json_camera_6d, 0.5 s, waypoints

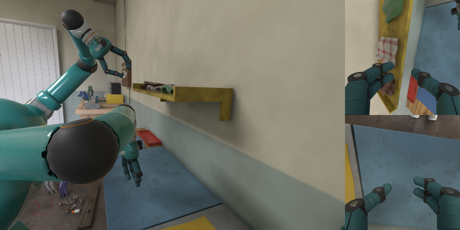R -137 227 598, 9 97 24, -57 -15 81, 40, tips 0 -29 146, 12 28 147, -12 28 147. L -204 -188 698, 65 63 43, -61 77 -21, 32, tips 0 25 145, 12 -24 146, -12 -24 147. Base. Camera 427, 4 -98 -18
{"right": {"position": [-0.137, 0.227, 0.598], "rotation": [-0.816, 0.208, -0.540, -0.572, -0.147, 0.807], "gripper": 0.040, "thumb": [0.000, -0.029, 0.146], "index": [0.012, 0.028, 0.147], "middle": [-0.012, 0.028, 0.147]}, "left": {"position": [-0.204, -0.188, 0.698], "rotation": [0.460, 0.123, -0.879, -0.608, 0.765, -0.211], "gripper": 0.032, "thumb": [0.000, 0.025, 0.145], "index": [0.012, -0.024, 0.146], "middle": [-0.012, -0.024, 0.147]}, "base": [0.000, 0.000, 0.000]}

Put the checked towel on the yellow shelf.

{"done": true}
